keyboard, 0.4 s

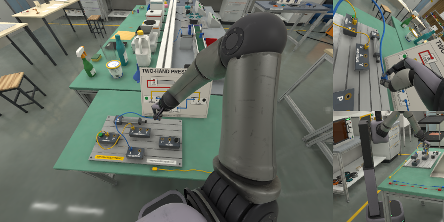R -44 526 369, 2 99 -16, -62 14 77, 2, tips 13 28 104, 14 48 105, 5 38 53, -9 36 47. Base. Camera 669, 0 79 62, 100 0 0

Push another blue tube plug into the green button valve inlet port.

> a77 r24 s8 k9 q9 j9 x2
